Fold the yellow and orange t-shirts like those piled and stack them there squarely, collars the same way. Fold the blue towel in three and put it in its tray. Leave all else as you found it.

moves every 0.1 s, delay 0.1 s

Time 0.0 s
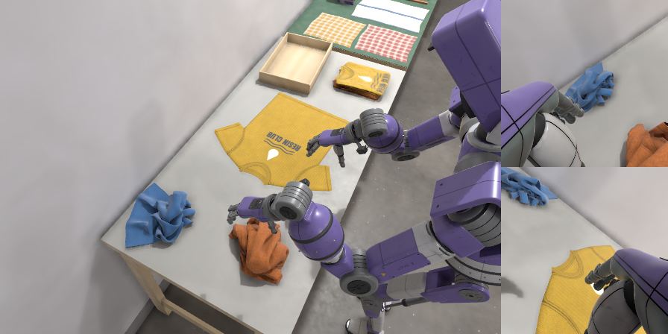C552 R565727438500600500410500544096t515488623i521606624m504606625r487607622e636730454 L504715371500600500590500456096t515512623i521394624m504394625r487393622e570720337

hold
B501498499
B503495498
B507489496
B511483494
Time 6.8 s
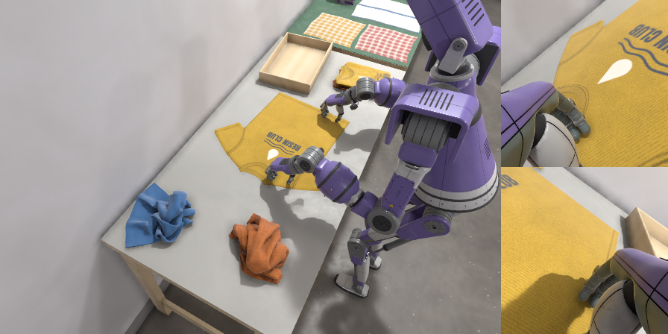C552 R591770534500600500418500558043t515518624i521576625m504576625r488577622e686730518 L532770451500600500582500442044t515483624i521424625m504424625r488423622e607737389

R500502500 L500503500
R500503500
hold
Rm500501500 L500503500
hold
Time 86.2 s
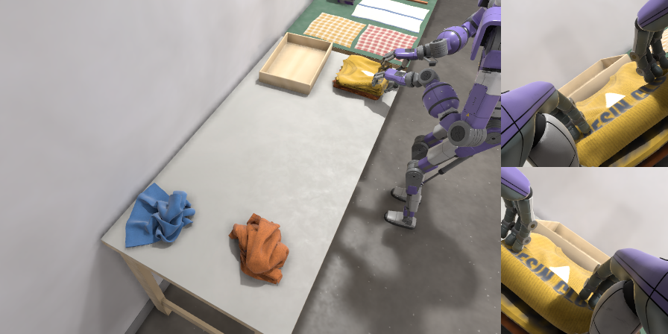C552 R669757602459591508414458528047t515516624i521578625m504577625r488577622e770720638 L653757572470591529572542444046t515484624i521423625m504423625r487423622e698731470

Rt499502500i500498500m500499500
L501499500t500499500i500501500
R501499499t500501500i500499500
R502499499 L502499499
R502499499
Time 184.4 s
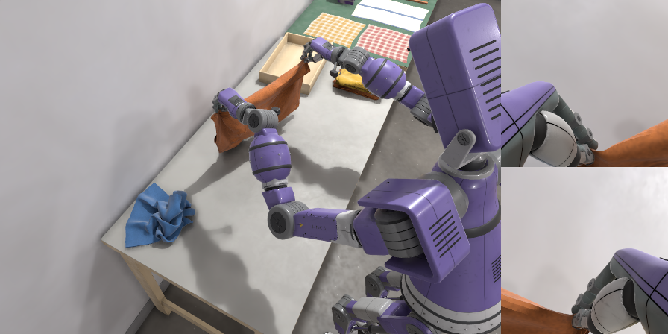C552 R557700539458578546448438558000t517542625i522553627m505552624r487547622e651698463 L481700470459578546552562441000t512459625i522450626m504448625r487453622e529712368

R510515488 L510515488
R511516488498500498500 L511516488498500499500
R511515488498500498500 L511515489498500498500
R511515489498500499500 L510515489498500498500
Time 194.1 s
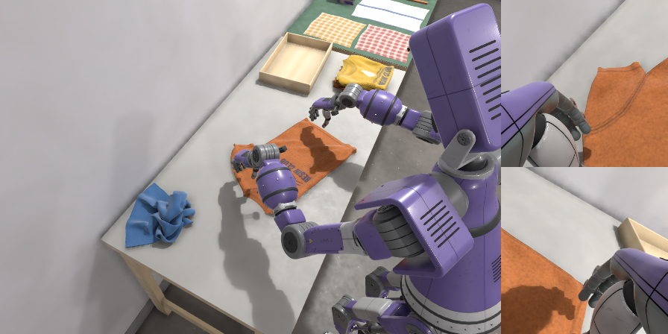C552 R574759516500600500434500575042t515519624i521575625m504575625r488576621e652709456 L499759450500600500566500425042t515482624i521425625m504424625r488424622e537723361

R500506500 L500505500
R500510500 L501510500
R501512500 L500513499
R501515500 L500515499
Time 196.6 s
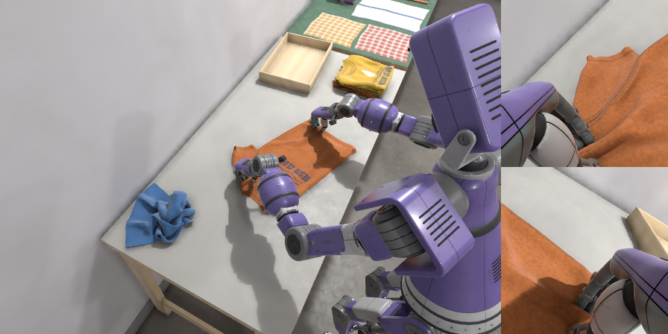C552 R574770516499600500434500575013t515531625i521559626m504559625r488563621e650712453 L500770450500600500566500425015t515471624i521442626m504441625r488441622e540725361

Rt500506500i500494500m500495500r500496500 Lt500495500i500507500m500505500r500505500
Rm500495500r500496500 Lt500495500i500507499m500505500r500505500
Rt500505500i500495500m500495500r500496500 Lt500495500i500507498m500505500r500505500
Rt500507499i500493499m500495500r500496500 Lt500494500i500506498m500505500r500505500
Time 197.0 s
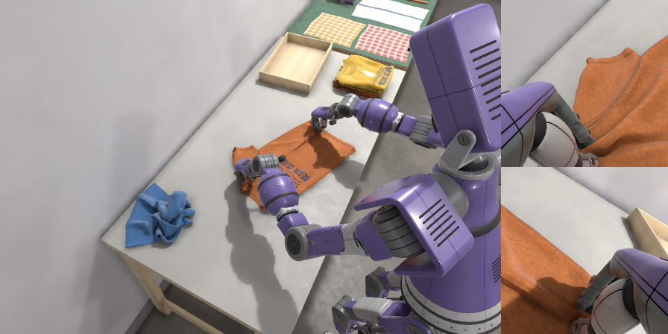C552 R574770516499600500434499575004t515535625i521554626m504553626r488558621e650712453 L499770450500600500566500425004t515467625i521449625m504447625r488447622e540725361

Rt500508499m500495500r500496500 Lt500493500m500505500r500505500
Rt500503499i500493498m500494499r500496500 Lt500497499m500505500r500505500
R501503500t501515496i499492497m500496498r500492500 Lt500487496i499506498m500503498
Rt504533486i498482492m501491494r500493500 Lt503469487i498516493m500508495
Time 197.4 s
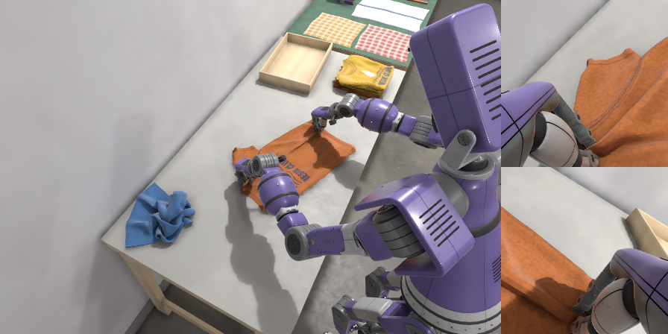C552 R574770516499600500434499575001t515535626i522551626m504551626r488552622e650712453 L499770450500600500566500425001t515466625i521450626m504450626r488453622e540725361

Rt506547475i496474487m501487492 Lt505455476i497525487m501512492
Rt507549470i497471484m501485491 Lt507452472i497527485m501514492
hold
Rt507548471
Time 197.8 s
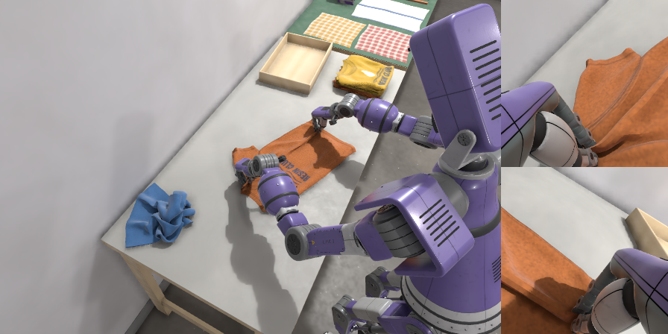C552 R574770516499600500434499575000t515538625i521551626m504552626r488548622e650712453 L500770450500600500566500425000t516464625i521450626m506450625r488453622e540725361

hold
hold
R501500500499500499500 L500500500t506453472i496528484
R501496500e502496504 L500496499
R501491501499500499500 L500491499499500499500
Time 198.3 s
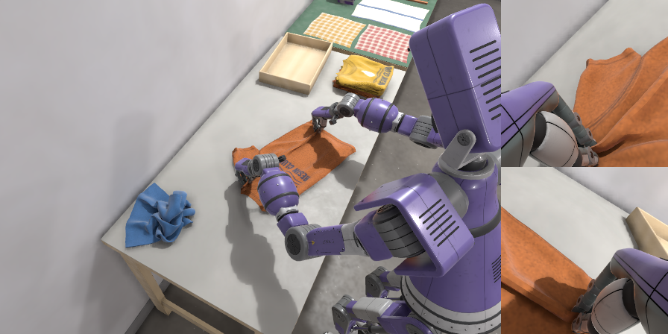C552 R574769516500600500434500575000t515538625i521551626m504552626r488548622e650711454 L500770450500600500566500425000t516464625i522450626m506450625r488453622e540725360

R502486500499500499500 L500485499499500499500
R502483499499500499500 L500482498499500499500m499515492e492495500
R503482499498500498500 L501482497498500498500
R503481498498500498500 L501482496498500498500
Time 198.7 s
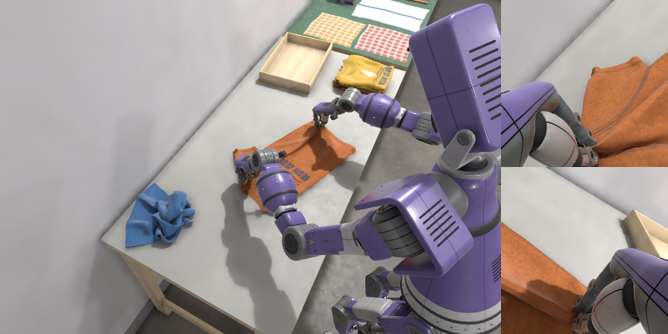C552 R575763515502600498434503575000t515538625i521551626m504552626r488548622e652709456 L500763449502600498566497425000t516464625i522450626m505451625r488453622e537723360

R504481497498500498500 L502481497498500498500
R505483496497500498500 L503482496497500498500t506452472
R505483496497500498500 L505483495497500497500
R504483494497500497500 L505483494497500497500
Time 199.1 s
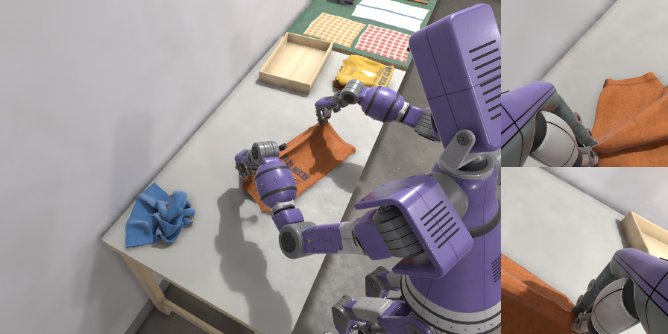C552 R577755514505600494434507575000t515538625i521551626m504552626r488548622e654707457 L502754447505600494566492425000t516464625i522450626m505451626r488453622e536722361

R505483493497500497500 L505483494497500498500i496529484
R506483493497500497500 L506484494497500498500t506452471
R507484493497500497500 L507484493497500497500
R507485493497500498500 L507484492497500497500
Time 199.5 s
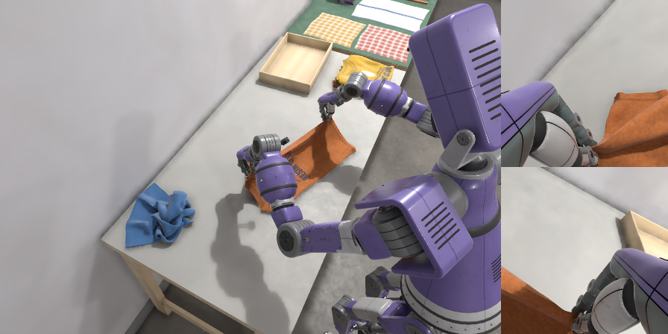C552 R580747510509599490435513575000t515538625i521551626m504552626r488548622e656704459 L504747444508599490565487425000t516464625i521450626m505451626r488453622e534720362

R507486492497500498500 L507485491496500497500
R508485491496500497500 L508486491496500497500
R508485490496500497500 L509486491497500497500
R509487490497500497500 L509487490497500497500
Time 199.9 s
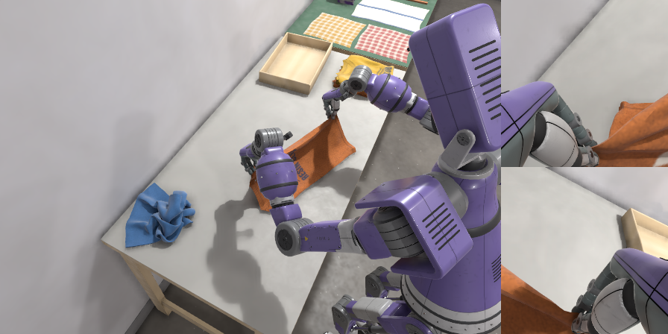C552 R583741506512598485435519574000t515538625i521551626m504552626r488548622e658702460 L508741440512598486565481426000t516464625i521450626m505451626r488453622e533719362

R510487490497500497500 L509487490497500497500
R509488490497500497500 L509488490497500497500
R509488489497500497500 L509488489497500497500
R510488489497500497500 L510488489497500497500
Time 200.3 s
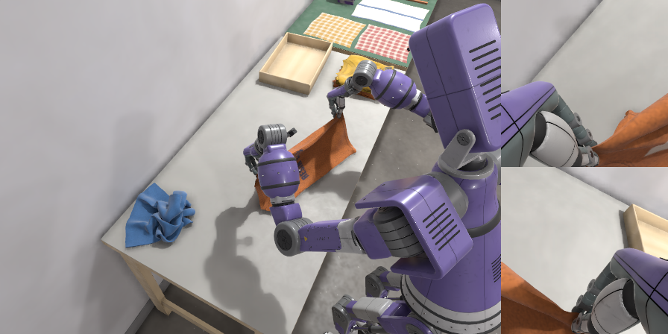C552 R587735502516597482436524573000t515538625i521551626m504552626r488548622e661701461 L512735435516597482564476427000t516464625i521450626m505451626r488453622e532719362

R511488488497500498500 L510487489497500498500
R511488488497500498500e509493503 L511487488497500498500
R511489488497500497500 L511488488497500497500
R510490488497500497500 L511490488497500497500e488492493
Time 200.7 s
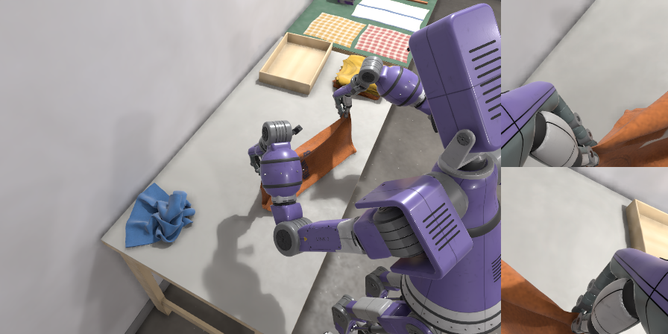C552 R592730496519596478437529572000t515538625i521551626m504552626r488548622e665699462 L517730430519596478563471428000t516464625i521450626m505451626r488453622e532718362

R511492488497500498500 L511492488497500498500e477485486
R511494487497500498500 L510495487497500498500e477484483
R512496487498500498500 L511497486498500498500e482488484
R512498487 L512498486499500498500e488493485
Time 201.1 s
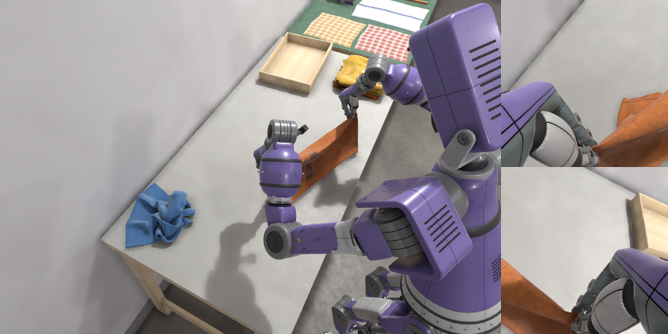C552 R597727491522594475438533571000t515538625i521551626m504552626r488548622e669698462 L521727424521594475562467429000t516464625i521450626m505451626r488453622e523713355

R512500486499500499500 L512500486e492496486
R512500487 L511500487e494496487
R510500488 L510500489e495497489
R508500491 L508500491e496498493
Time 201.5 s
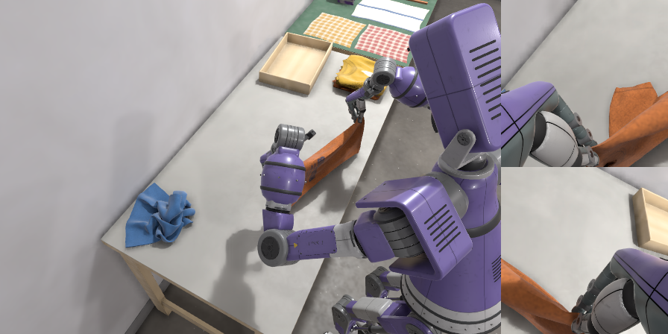C552 R602727485523594475438534571000t515538625i521551626m504552626r488548622e674698460 L526727418522594475562466429000t516464625i521450626m505451626r488453622e520711349

R506501494 L506500494e498499495
L503500497
hold
hold
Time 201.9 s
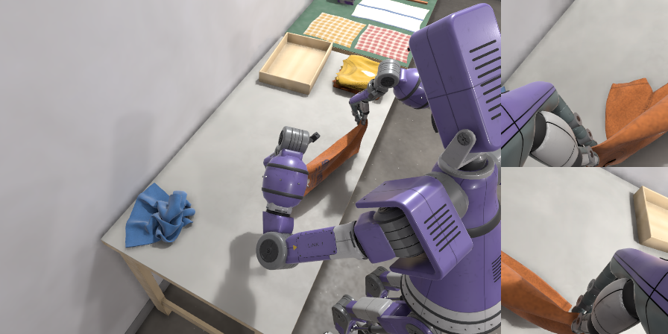C552 R604727483523594474438534571000t515538625i521551626m504552626r488548622e676698460 L528727417523594475562466429000t516464625i521450626m505451626r488453622e520711348

hold
hold
hold
hold
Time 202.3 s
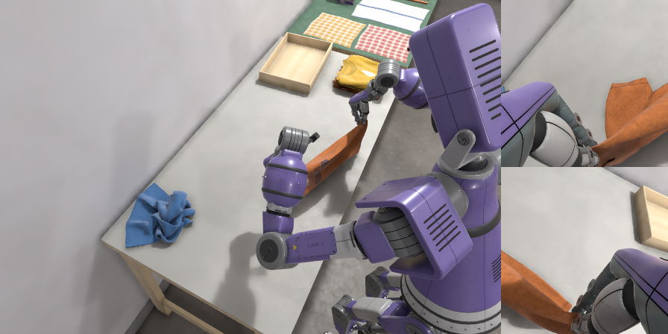C552 R604727483523594474438534571000t515538625i521551626m504552626r488548622e676698460 L528727417523594475562466429000t516464625i521450626m505451626r488453622e520711348

hold
hold
hold
hold
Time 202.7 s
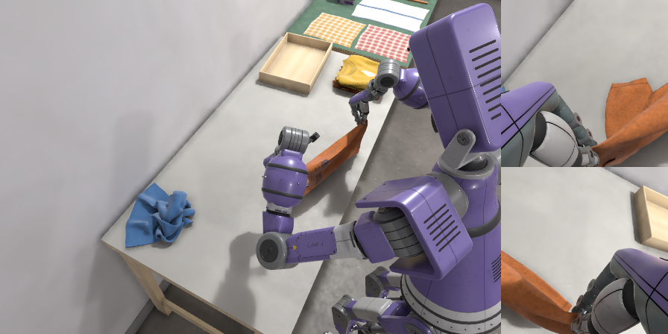C552 R604727483523594474438534571000t515538625i521551626m504552626r488548622e676698460 L528727417523594475562466429000t516464625i521450626m505451626r488453622e520711348

hold
hold
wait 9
R499501502 L498502501e497497499
R498503504 L496504503e495495498
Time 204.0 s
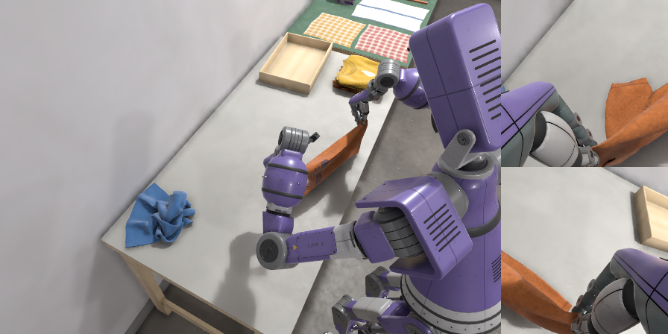C552 R603727484523594474438534571000t515538625i521551626m504552626r488548622e676699460 L528727417523594475562466429000t516464625i521450626m505451626r488453622e519711348

R496506506 L494506505e495494499
R495508508 L493507506e495493499
R493508510 L491508508e494491499
R492508511 L490508509500500500500e493490500
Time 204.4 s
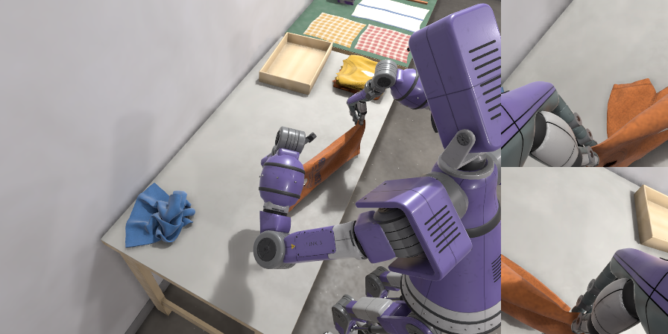C552 R602730486523594474438535571000t515538625i521551626m504552626r488548622e673699460 L525730419523594474562466429000t516464625i521450626m505451626r488453622e517708347

R491508512 L490508510e496494502
R490508511 L490508511
R490507511 L490506512
R489506512 L489506511
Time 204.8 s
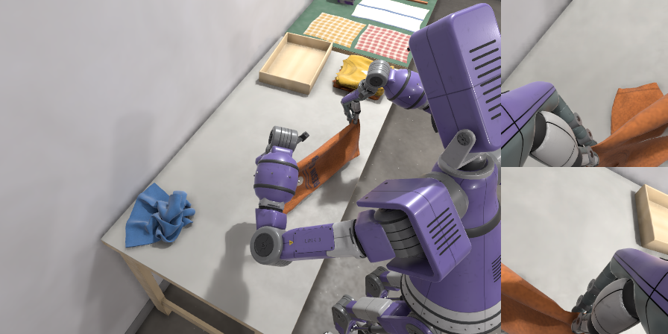C552 R598733491523594474438535571000t515538625i521551626m504552626r488548622e668700461 L521733424523594474562465429000t516464625i521450626m505451626r488453622e516706349

R489506512 L489507511
R490508511 L490508511
R491509511 L491508511
R491509510 L491509510
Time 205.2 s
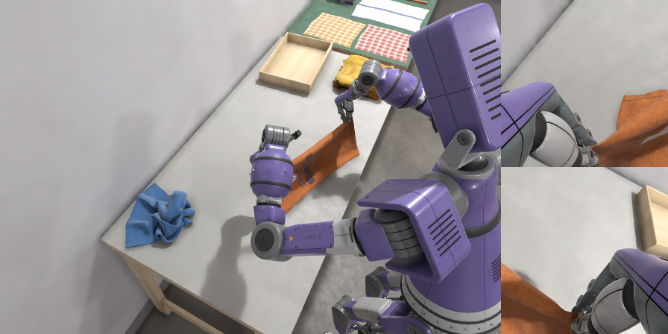C552 R593737496523594474438535571000t515538625i521551626m504552626r488548622e663700461 L516736429523594474562465429000t516464625i521450626m505451626r488453622e517706353

R491510510 L491511510
R491511509 L492511510
R492512509 L492511509
R492512509 L492512509
